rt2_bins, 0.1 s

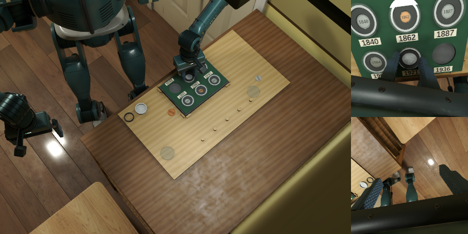R 509 -219 1095, 0 0 -100, 0 -100 0, 110. L 293 319 851, 10 2 -100, 9 -100 -1, 37. Base. Camera 981 52 2141, -38 12 -92, 27 96 1

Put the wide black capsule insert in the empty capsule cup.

0 128 128 128 128 128 128 0 128 128 127 128 127 128 181 128 128 128
